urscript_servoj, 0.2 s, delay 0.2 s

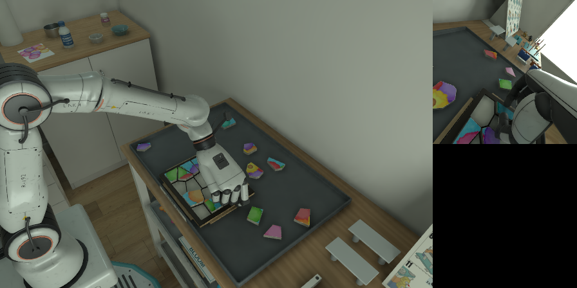R joints 0 12 113 -64 72 91, 559 -137 20, 0 0 -100, 4 -100 0, 5, tips 24 48 154, 25 85 156, 9 64 89, -14 61 80, -31 59 72. Torso joints 357. Base. Camera 194 -623 807, 41 61 -68, 82 -58 -3
servoj([0.0083, 0.2130, 1.9716, -1.1106, 1.2516, 1.5949])
rq_move(245)
set_thumb([0.024, 0.048, 0.154])
set_index([0.025, 0.085, 0.156])
set_middle([0.009, 0.064, 0.089])
set_ring([-0.014, 0.061, 0.080])
set_little([-0.031, 0.059, 0.072])
set_torso([0.357])
set_base([0.000, 0.000, 0.0000])

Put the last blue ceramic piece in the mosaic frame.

servoj([0.0071, 0.2135, 1.9730, -1.1107, 1.2507, 1.5981])
rq_move(241)
set_thumb([0.024, 0.046, 0.154])
set_index([0.025, 0.086, 0.157])
set_middle([0.009, 0.063, 0.094])
set_ring([-0.014, 0.061, 0.083])
set_little([-0.031, 0.058, 0.074])
set_base([0.000, 0.000, -0.0002])
